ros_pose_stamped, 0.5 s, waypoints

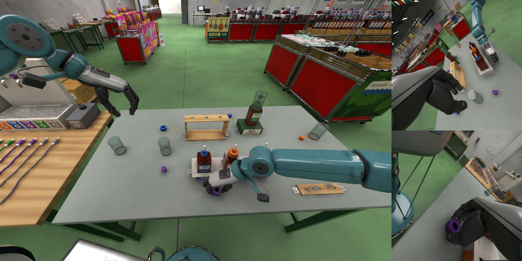R 369 -22 819, 0 0 -100, -15 99 0, 29, tips 15 24 124, 24 67 126, 6 68 125. L 441 310 1093, -1 0 -100, -57 82 0, 26, tips 15 -26 125, 23 -67 125, 6 -67 125. Base. Head 12 45. Camera 158 17 1341, 70 15 -70, 21 -98 0
right_pose: {position: {x: 0.3689, y: -0.0215, z: 0.8191}, orientation: {x: -0.075, y: 0.997, z: 0.000, w: 0.002}}
right_gripper: {position: 0.0285}
right_thumb: {thumb_x: 0.0146, thumb_y: 0.0240, thumb_z: 0.1243}
right_index: {index_x: 0.0241, index_y: 0.0673, index_z: 0.1256}
right_middle: {middle_x: 0.0063, middle_y: 0.0679, middle_z: 0.1248}
left_pose: {position: {x: 0.4405, y: 0.3097, z: 1.0926}, orientation: {x: 0.299, y: -0.954, z: 0.000, w: 0.003}}
left_gripper: {position: 0.0256}
left_thumb: {thumb_x: 0.0149, thumb_y: -0.0264, thumb_z: 0.1248}
left_index: {index_x: 0.0233, index_y: -0.0669, index_z: 0.1249}
left_middle: {middle_x: 0.0061, middle_y: -0.0671, middle_z: 0.1252}
base: {forward: 0.0000, left: 0.0000, turn_left: 0.000}
head: {pan: 0.210, tilt: 0.778}

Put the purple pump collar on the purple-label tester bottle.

right_pose: {position: {x: 0.3690, y: -0.0214, z: 0.8499}, orientation: {x: -0.075, y: 0.997, z: 0.000, w: 0.002}}
right_gripper: {position: 0.0135}
right_thumb: {thumb_x: 0.0159, thumb_y: 0.0368, thumb_z: 0.1215}
right_index: {index_x: 0.0229, index_y: 0.0593, index_z: 0.1237}
right_middle: {middle_x: 0.0062, middle_y: 0.0634, middle_z: 0.1235}
left_thumb: {thumb_x: 0.0148, thumb_y: -0.0265, thumb_z: 0.1248}
left_middle: {middle_x: 0.0061, middle_y: -0.0670, middle_z: 0.1248}
base: {forward: 0.0001, left: 0.0000, turn_left: 0.000}
